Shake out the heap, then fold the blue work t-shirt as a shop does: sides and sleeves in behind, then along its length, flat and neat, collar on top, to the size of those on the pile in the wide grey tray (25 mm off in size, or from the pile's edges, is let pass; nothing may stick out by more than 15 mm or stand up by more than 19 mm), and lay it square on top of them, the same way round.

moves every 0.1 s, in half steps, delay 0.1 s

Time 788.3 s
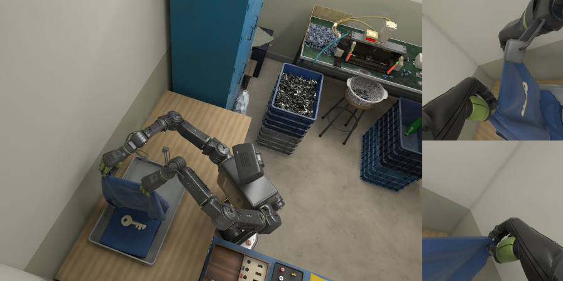C557 R407817395459585467434447446002t518543622i525561627m504558627r487550621l472552610e477824483 L456817379486599494591515537000t517453622i517440626m504445625r487449621l473448609e542793341

R504496491500498500500 L505498493 B500500497
R504496489 L506498491500498500500 B500500496
R506498487500498500500 L506498489 B500499495
R505498483 L506496487500498500500 B500499494
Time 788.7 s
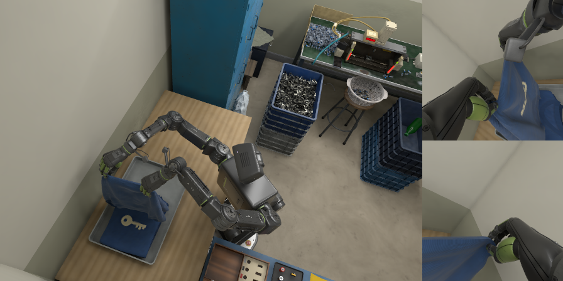C557 R407817395459585467434447446002t518543622i525561627m504558627r487550621l472552610e477823483 L457817379486599494592515537000t517453622i517440626m504445625r487449621l473448609e542793340

R504496479500496500500 L507496484500496500500 B500499492
R506496477 L509498482500496500500 B500499491
R507496472500496502500 L509498480500496500500 B500499490
R507496470500494502500 L508498476500496500500 B500499489
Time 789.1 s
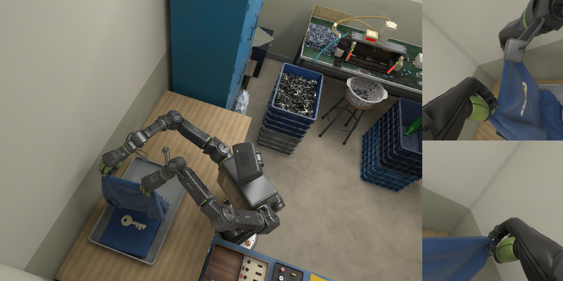C557 R407817395459585467434447446002t518543622i525561627m504558627r487550621l472552610e477822483 L457817379486599494592515537000t517453622i517440626m504445625r487449621l473448609e541793339

R506496466498494500500 L510496474500494500500 B500499487
R506496464498496500500 L512496474500494500500 B500499486
R507496462500494500500 L511496472500494500500 B500499485
R507496460500494500500 L511498470500494500500 B500499484
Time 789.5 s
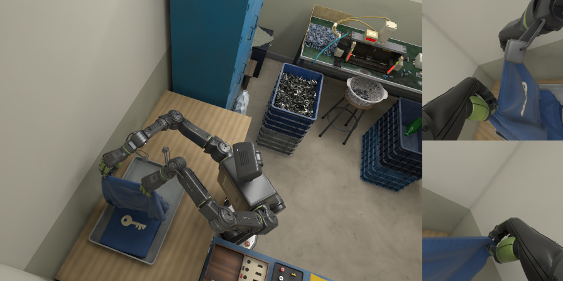C557 R407817395459585467434447446002t518543622i525561627m504558627r487550621l472552610e478822483 L457817379486599494591515538000t517453622i517440626m504445625r487449621l473448609e539792337

R506498456500494500500 L510498468500494500500 B500499484
R508496454500492500500e491490473 L512498465500492500500e511494482 B500498483
R510496452500492502500 L514498463500492500500 B500498481
R508496452498492502500 L514496465500492500500 B500498480
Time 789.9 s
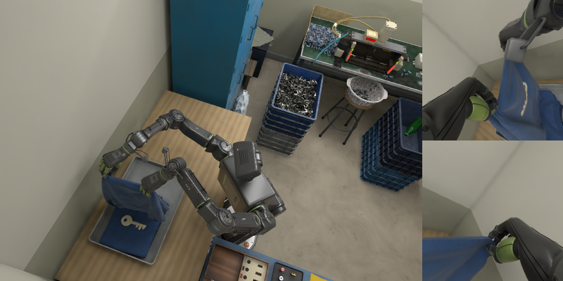C557 R407816395459585467434447446002t518543622i525561627m504558627r487550621l472552610e480820483 L457817379486599494591515538000t517453622i517440626m504445625r487449621l473448609e537791335

R507498448500492500500 L513496461500492500500 B500498480
R508496444500492500500 L513498459500492500500 B500498479
R508496442500492500500 L513498457500492500500 B500498478
R508496442500492500500 L515498457500492500500 B500498478
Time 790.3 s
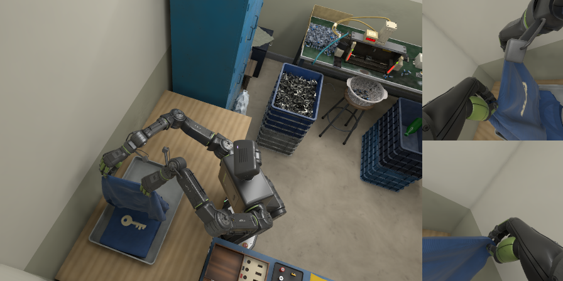C557 R407817395459585467434448446002t518543622i525561627m504558627r487550621l472552610e481819483 L457817379486599494592515537000t517453622i517440626m504445625r487449621l473448609e534791333

R510496441498490502500e487492464 L515496457500490500500 B500498478
R510496441498490502500 L514498455500490500500 B500498477
R509496439500490500500 L514498455498490500500 B500498476
R509498437500492500500 L514498455500490500500e515496473 B500498476
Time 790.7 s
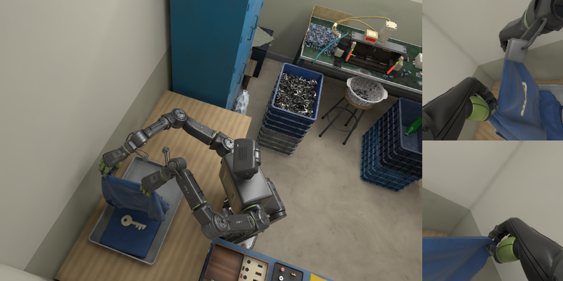C557 R407817395459585467434447446002t518543622i525561627m504558627r487550621l472552610e483817482 L457817379486599494591515538000t517453622i517440626m504445625r487449621l473448609e531791330

R509498435500492500500 L516496452500490500500 B500498475
R509496437500490500500 L516496452500490500500 B500498475
R509496435500490502500 L514496453500490500500 B500498475
R509498435498490502500 L514496453500490500500 B500497475
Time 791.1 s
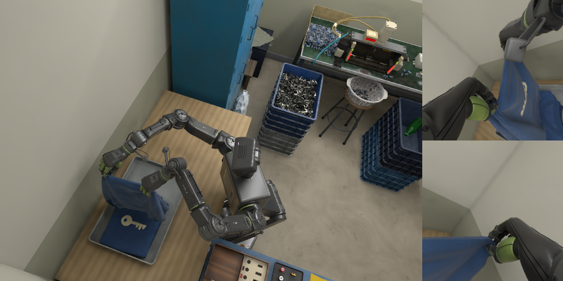C557 R407817395459585467434447446002t518543622i525561627m504558627r487550621l472552610e486816481 L457817379486599494591515538000t517453622i517440626m504445625r487449621l473448609e528791328

R509498435498490500500e490494455 L515498450500490500500 B500497475
R509496437500490500500 L516498452500490500500 B500498475
R509494437500490502500 L516496452500490498500 B500498475
R511496435500490500500 L516496452500492498500e515498471 B500498476
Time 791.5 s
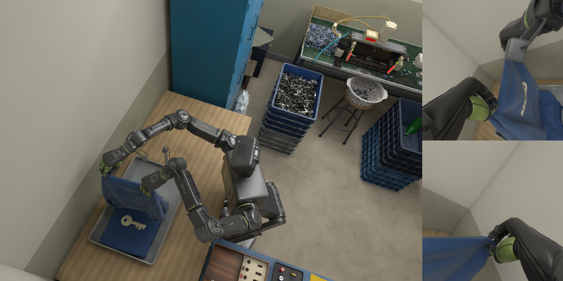C557 R407816395459585467434447446002t518543622i525561627m504558627r487550621l472552610e489816479 L457817379486599494591515538000t517453622i517440626m504445625r487449621l473448609e525791327

R509498437500490500500 L514498453500492500500e517498471 B500498476
R507498440500490500500 L514498455500490500500 B500498476
R507498440498492500500 L514498455500490500500 B500498476
R508498442498492502500 L513496457498490500500 B500498477
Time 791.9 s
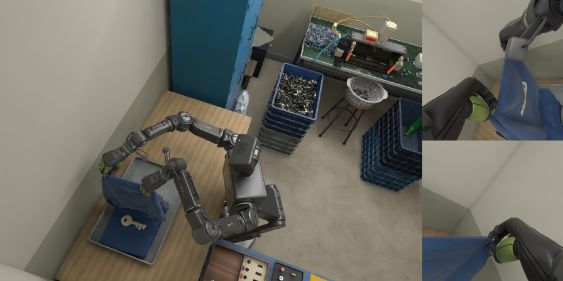C557 R407817395459585467434447446002t518543622i525561627m504558627r487550621l472552610e491816476 L457817379486599495592515537000t517453622i517440626m504445625r487449621l473448609e522791325

R508498444500492502500 L513498457498490500500 B500498478
R508496444500492500500 L513498459500492500500 B500498478
R509496446500492500500 L513498461500492500500 B500498478
R507498448500492500500e496498454 L512498463500492500500 B500498479
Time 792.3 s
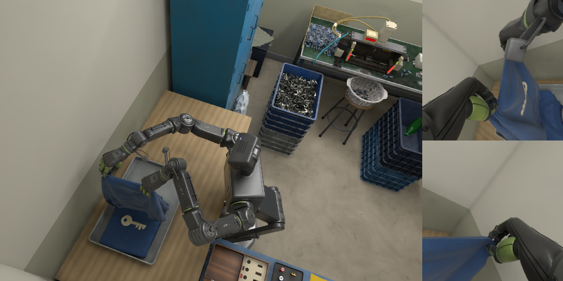C557 R407817395459585467434447447002t518543622i525561627m504558627r487550621l472552610e494816473 L457817379486599494592515537000t517453622i517440626m504445625r487449621l473448609e519792324

R507498450500492500500e498496456 L512498463500492500500 B500498480
R506496454498492502500 L512498465500492500500 B500498481
R506496456498492502500 L510498468500492500500 B500498482
R507496460500494500500 L509496470500494500500 B500498483
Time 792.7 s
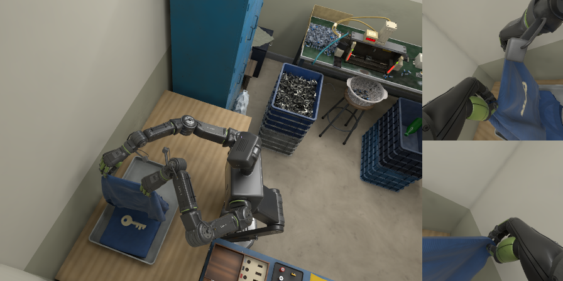C557 R407817395459585467434447447002t518543622i525561627m504558627r487550621l472552610e497816470 L457817379486599494592515537000t517453622i517440626m504445625r487449621l473448609e516793323

R507498460500494500500 L511496472500494500500 B500499484
R507498462500494500500 L512496474500494500500e513498483 B500499485
R506498464500494500500 L510498474500494500500 B500499486
R507496470 L508498476500494500500 B500499487
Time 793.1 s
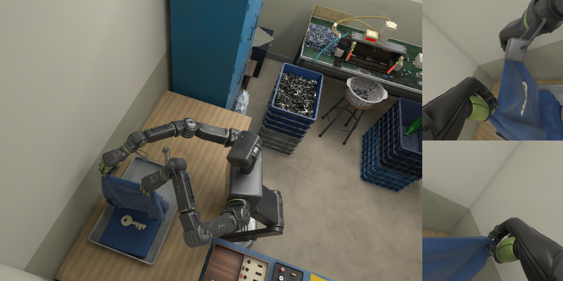C557 R407817395459585467434447446002t518543622i525561627m504558627r487550621l472552610e499816466 L457817379486599495592515537000t517453622i517440626m504445625r487449621l473448609e515793322

R506498475500496500500 L507498481 B500499488
R504496477498496502500 L507496484498496500500 B500499489
R506498479498496502500 L507496484498496500500 B500499490
R505498483500496500500 L508498488 B500499492
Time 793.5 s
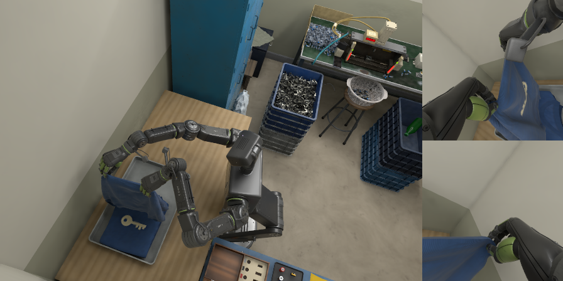C557 R407817395458585467434447447002t518543622i525561627m504558627r487550621l472552610e501816464 L456817379486599494592515537000t517453622i517440626m504445625r487449621l473448609e513794322

R505498485 L506498489500498500500 B500499493
R506496487500498500500 L504496491 B500499494
R504496491 L505496493500498500500 B500500495
hold
